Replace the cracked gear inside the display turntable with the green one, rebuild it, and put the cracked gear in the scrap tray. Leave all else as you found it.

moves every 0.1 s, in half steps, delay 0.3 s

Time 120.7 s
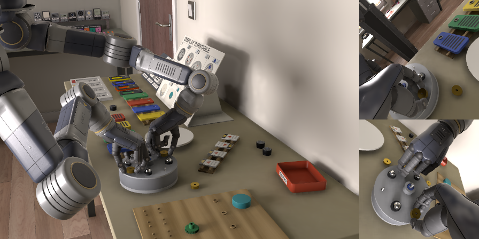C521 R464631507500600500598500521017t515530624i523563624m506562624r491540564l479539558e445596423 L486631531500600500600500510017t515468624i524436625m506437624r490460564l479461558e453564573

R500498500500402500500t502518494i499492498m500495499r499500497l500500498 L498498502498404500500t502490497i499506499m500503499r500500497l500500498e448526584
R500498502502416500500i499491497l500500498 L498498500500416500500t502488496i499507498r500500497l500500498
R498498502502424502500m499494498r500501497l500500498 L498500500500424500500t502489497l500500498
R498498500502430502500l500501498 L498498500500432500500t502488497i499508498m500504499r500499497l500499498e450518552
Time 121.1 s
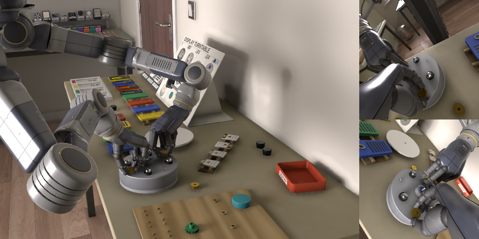C521 R464631506500600499561501579015t516532624i524563625m506561623r491540561l480540554e450575406 L487631531500600500569500572016t515468624i524436625m506438624r490460561l479460555e444570591

R500498500502436500500r500501498 L498498500500436500500t502486496i499508498m500504498l500499498
R500498500502440500500 L498500500500438500500t502488497i499507499m500503499
R500498502500436500500e499552514 L498500500500436498500t502489497i499507498r499499499l500499499e457506538
R498498502500424500500t500517495i498490498r499501499l500501499e494590523 L498500500500426500500
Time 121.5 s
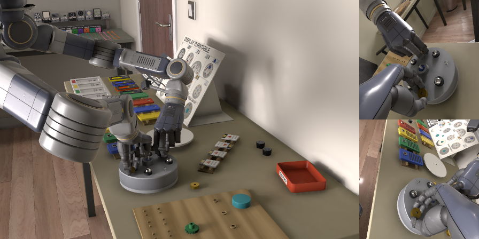C521 R465631507500600499510501600015t516532624i524563625m506561624r491541558l479540552e459554408 L487631532500600501521499598015t515468624i524436625m506439624r490459558l479460552e433574603

R498498500502416502500 L498500500500418500500t502490497i499506498m500502499r499499499
R498498500500414502500 L496500498500414500500t503489497m500503499r500498499e455538512
R498500502500412500500 L496500498500414500500t503488497e453572490
R498500500500414500500t500513496i499490497r500501499 L498500498498414500500t504486496i499507498m500504498
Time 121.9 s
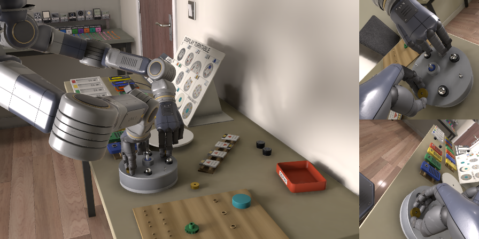C521 R465631507500600500459501591015t516532624i524564625m505561624r490542556l478541551e460566413 L486631532500600501468499595015t515468624i524437625m506439624r490458556l478458551e424574611

R498498500500420500500t500512497i499493498m501496499e532490576 L498500498500418500500
R498498500500442498500t500510497m501497499 L500498498500440500500t504487496
R498500498500474498500t500510497r500501500 L500498498500472500500m500503499
Rt500508497i499494498m500498499 L500500498
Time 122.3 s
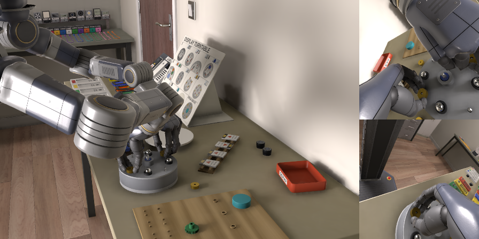C521 R465631507500600500412500548015t515532624i524563625m505561624r490542556l478542551e467566429 L486631532500600500418500557015t515468624i524437625m506439624r490457556l478458551e416587608

R498500498500500500500t499507498i499495498 L500500498502500500500
Rt500506498
Rt500508498i499494498 Lt503488497i499506499
R500498498500504500500t500504499i500497500m500499500 L500500498500506500500t501494498i499503499m500501499
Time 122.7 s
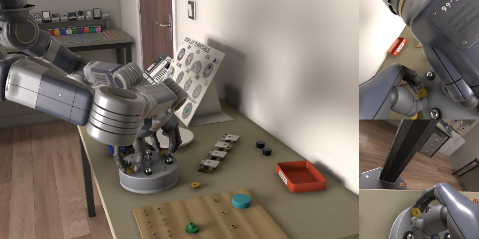C521 R465631508500600500405500531016t515531624i524563625m506562624r490543556l478542551e469565432 L486631532500600499408500540015t515468624i524437625m506439624r490457556l478458551e416590606

R500498500500512500500t501500500i500500501m500501500 L498500498500512500500t500501500i500499500m500499500
R500500500500530500500t500498500i500502500m500502500 L498500498502530502500t500501500i500498500m500498500
R500500498500550498500t500497500i500503500m500503500e482504453 L498500498502550502500t500503500i500497500m500497500
R500500498500566498500t500497500i500503499m500503500 L498500498502566502500t500503500i500497500m500496500
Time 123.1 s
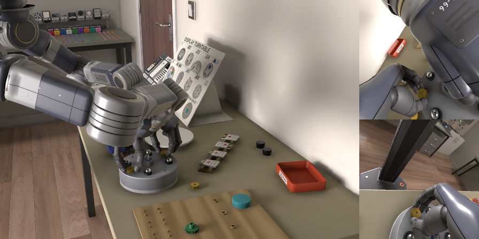C521 R465631508500600500406500535017t515531624i524564626m506562625r490543556l478542551e468566431 L486631532501600499410501544017t515469624i524436625m506439624r490457556l478458551e416589607

R498498498502578500500e468502430 L500500500500578500500i500498500
R498500496502584500500i500501500 L500500498498584500500
R498498496500586500500t500498500m500501500r500499502l500499501 L500498498500586500500t500501500r500501501l500500501
R498498498500586500500m500502500r500500504l501498505e474478450 L498498498500588500500r500502502l500501502
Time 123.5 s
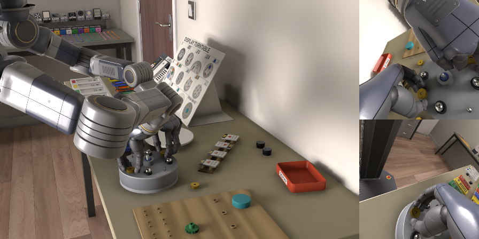C521 R465631508500600500432500574024t515527624i524567625m506566624r490543556l478542551e463567419 L486631532500600501440499580023t514472624i524433625m506435624r490457556l478458551e420580611

R498500498500582500500m500502501r500499504e473494460 L498498498498584500500t501501500m500499501r500502503l501502503
R496500498500578500500r500498506l500499503e457546467 L500498498498580500500t501501500i500499500m500498501r500502507l501502503
R496500500500578500500r500498505l500500502e450574480 L498500498500578500500l501502504
R498498500500578500500r500498503l500500502 L498498498500578498500t500501500l500501505
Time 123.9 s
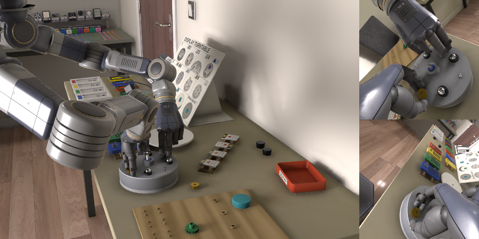C521 R465631507500600499489501599026t515526624i524568625m507567625r490543559l479540554e456564407 L486631532500600500500500600025t514473624i524433625m506434624r490458558l478459553e430577605

R500500500500582500500r500500502 L498498498500580498500r500500502
R500500500500588498500r500500502l500500502 L498500498500586500500r500500502
R500498500500592498500 L498500498500592500500r500500502l500500501
R500498500498594498500 L498500500502594500500e548466416
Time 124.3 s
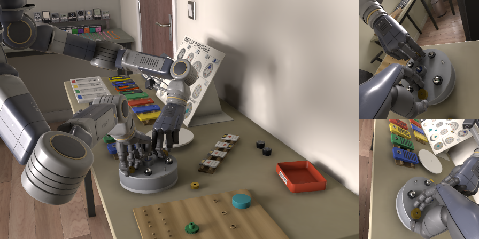C521 R464631507499600500547501589027t515526624i524568625m507568625r490540564l478540557e445581405 L486631531500600500556500583027t515474624i524432625m506432625r490460564l478461558e442573593

R498500500498592500500l501500501 L496500500502590500500
R496500500498586500500e485562593 L498498500500584500500l501500501
R496502498498562498500 L498498500500562500500
R496504498496530498500l500499501 L498498500500528500500
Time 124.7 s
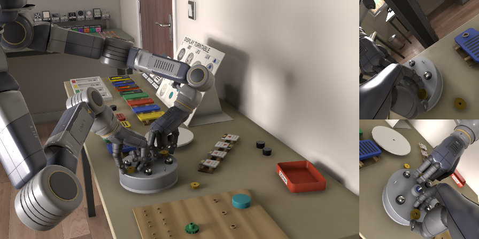C521 R465630507499600501592500538027t515526624i524568625m507568625r490540566l478540558e438601420 L486631531500600500596500528027t515474624i524432625m506432625r490460566l478461559e452567576

R498502500
hold
hold
L496500500
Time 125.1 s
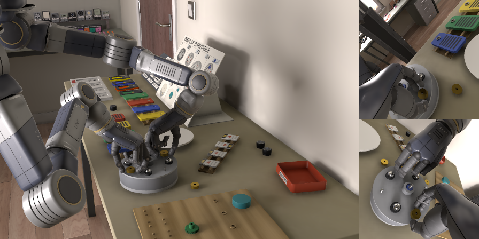C521 R464631507500600500600500510027t515526624i524568625m507568625r490540566l478539559e436606430 L486631531500600500600500500027t515474624i524432625m506432625r490460566l479461560e454565569

Rt500504500i500496500m500496500 Lt500497500i500504500m500503500
R498500500500498500500t500505500i500495500m500495500 Lt500496500i500505500m500504500
Ri500495500m500495500 L498498500500498498500t500496500i500505500m500504500
R500498498500498500500t500501500i500499500m500499500 Lt500496500i500504500m500503500
